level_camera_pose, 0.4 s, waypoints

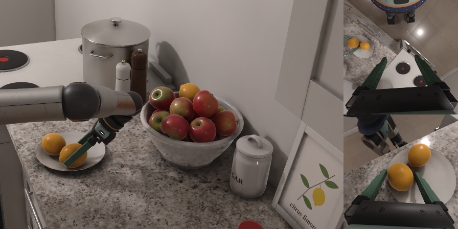R -218 880 1228, -69 72 -10, 5 18 98, 78. L -555 567 1369, 0 100 0, -95 0 32, 80. Camera 920, 4 51 86, 100 -7 0
R445720557431572490505518598078 L361642592500600500405500532080

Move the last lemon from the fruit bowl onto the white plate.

R447716558431572490505518598080
